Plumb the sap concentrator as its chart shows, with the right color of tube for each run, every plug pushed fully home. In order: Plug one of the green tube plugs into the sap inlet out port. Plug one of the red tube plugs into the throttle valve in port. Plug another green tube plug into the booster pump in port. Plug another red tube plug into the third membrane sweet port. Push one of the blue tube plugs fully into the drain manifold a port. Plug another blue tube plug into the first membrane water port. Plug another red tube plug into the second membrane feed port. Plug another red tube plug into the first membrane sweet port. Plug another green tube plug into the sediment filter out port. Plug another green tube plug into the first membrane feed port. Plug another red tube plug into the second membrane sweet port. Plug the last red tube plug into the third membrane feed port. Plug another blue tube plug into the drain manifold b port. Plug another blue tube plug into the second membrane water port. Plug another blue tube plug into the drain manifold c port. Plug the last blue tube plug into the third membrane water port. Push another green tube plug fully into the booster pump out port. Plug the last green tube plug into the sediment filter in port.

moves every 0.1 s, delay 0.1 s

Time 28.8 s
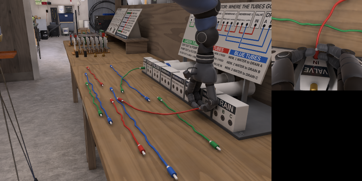C519 R561591457501600500462500592004t500485658i515509662m485513661e481454401

R498499500
R497499500
hold
hold
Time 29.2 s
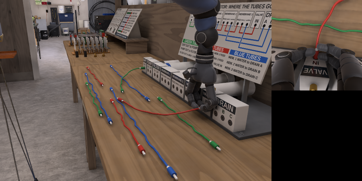C519 R561591457501600500462500592004t500485658i515509662m485513661e480454401

R498497500
hold
hold
hold
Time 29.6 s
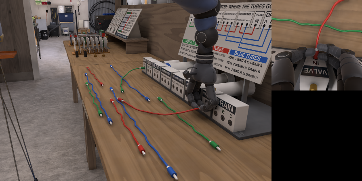C519 R561591457501600500462500592004t500485659i515509662m485513661e480454400

Rm500485491
R498499499t500511493i500490493m500490494
R498499499500501500500t500500498i500503496m500500497
Rt500493501i500511498m500507499
R497499499500501500500t500492501i500512498m500508499
R497497499t500492502i500510500m500508500
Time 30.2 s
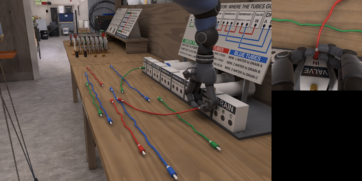C519 R561591457501600500463500593013t500481658i515516659m485517660e480454400

R494488499t500497500i500504500m500504500
R489477498500501500500m500501500
R480470496500508500500m500499500
R472467495500517500500
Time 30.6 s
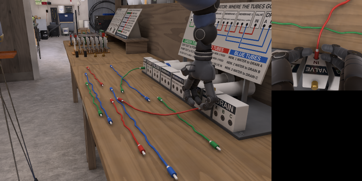C519 R558585456501600500465500594024t500476659i515522660m485522660e476452394

R465473506500522501500
R462480520500524501500e494497492
R463490534500523501500e502497503
R463496542500522501500
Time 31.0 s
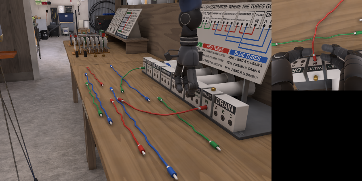C519 R543574461501600500498500600023t500477659i515522660m485522660e472451387

R462500545500522501500
R462500545500522501500
R463500544501522501500
R462501544501522501500
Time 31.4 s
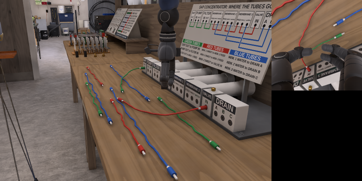C519 R527575480501600499532500595023t500477659i515522660m485522660e476452393

R463502544500522500500
R463503544500522500500e515497527
R463505544501521501500e515497528
R463505544501522501500e515504531
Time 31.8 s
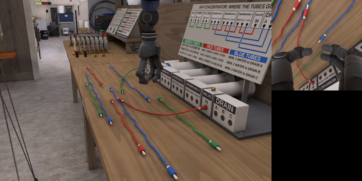C519 R511577500501600499561500579023t500477659i515522660m485522660e483452405

R463506544501522500500e515507532
R464506544501521500500
R465509541500521501500
R467507538500519501500
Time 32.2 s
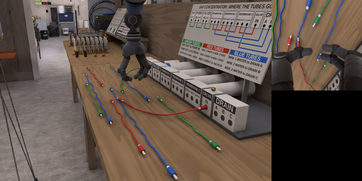C519 R495581519501600499584500554023t500477659i515522660m485522660e490455422

R475504529501514500500e508507525
R484502519501509500500e505503517
R492500509501504500500
hold
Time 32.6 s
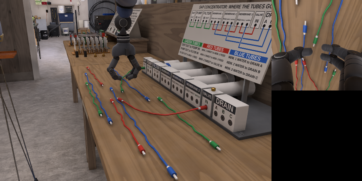C519 R486583530500600499593500537023t500477659i515522660m485522660e493457431

hold
R499499499500500500500
R499500500
R498505503499499499500
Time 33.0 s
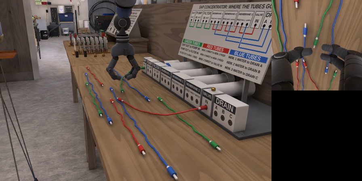C519 R486583530500600500593500537023t500477659i515522660m485522660e492457431

R497511505497497499500
R495520507495495498500
R494526509494494497500
R495526507495495498500e505513527
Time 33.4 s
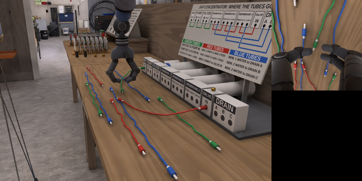C519 R485590532502600495591500542023t500477659i515522660m485522660e495462442

R497522504497497499500e503509517
R498515501
R498508500
R499502500i500499501
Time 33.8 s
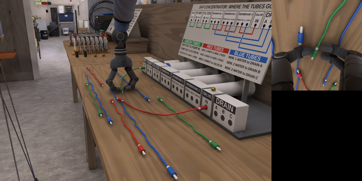C519 R484599534504599491589501546023t500477659i515522659m485522660e496465447

Rt500501500
R498501500i500500502
hold
Ri500501503
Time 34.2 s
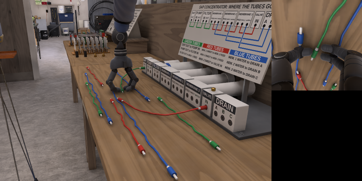C519 R484599534504600491589501546022t500477659i515521659m485522660e496465447

hold
hold
R498499500
R498498500i500502503
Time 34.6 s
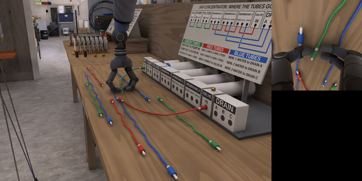C519 R484599534504600491589500545022t500477659i515521659m485522660e496465447

R498498500i500502503
hold
hold
hold
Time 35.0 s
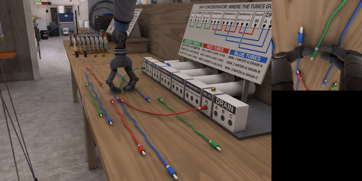C519 R484599534504600491589501546022t500477659i515521661m485522660e496464447

Rt500503500i500498501m500498500
Rt500505500i500494500m500495500
hold
Rt500504500i500494499m500495500
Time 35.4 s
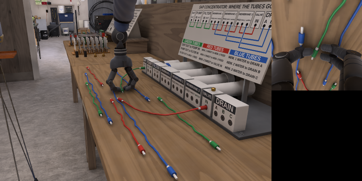C519 R484599534504600491589501546015t500481659i515518660m485519660e496465447

Rt500503500i500495500m500495500
Rt500498500i500495500m500495500
Ri500495500m500495500
Ri500501500m500495500
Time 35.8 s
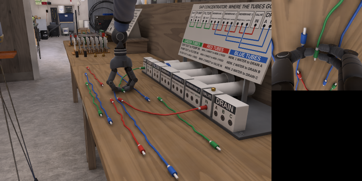C519 R484599534504600491589501546010t500481659i515513660m485513660e496464447

Ri500502500m500495500
Rt500503499i500498499m500499499
Rt500510496i500492497m500495497
Rt500515492i500487494m500491494
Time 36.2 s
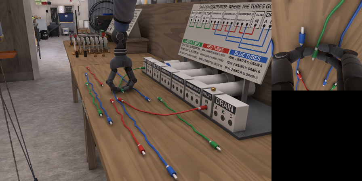C519 R484599534504600491589501545009t500480659i515512660m485510660e496465447

R499498500t500517490i500485492m500487492
R499491500t500517490
R499483500
R498479501t500514492i500488494m500488494
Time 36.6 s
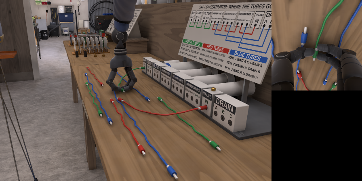C519 R484597534504600491589501545005t500483658i515510660m485510660e496463446

R498481501t500512494i500490495m500490495
R499488500
R499495500
hold
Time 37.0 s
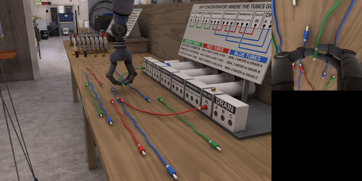C519 R484591534504600491589500545005t500483659i515510660m485510660e496460445

hold
R500492508501497500500
R502486516503492501500
R505481527505486503500e501490506
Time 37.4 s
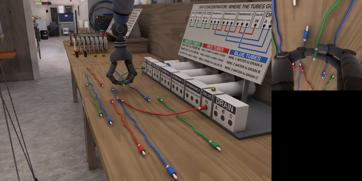C519 R485589536504600492587500549005t500483659i515510660m485510660e496459446

R508479535505481503500
R510482540504477503500t500513493i500488494m500489494
R510488542502474502500t500515491i500487493m500487493
R510494543501472501500t500516490i500486492m500486492e504494536
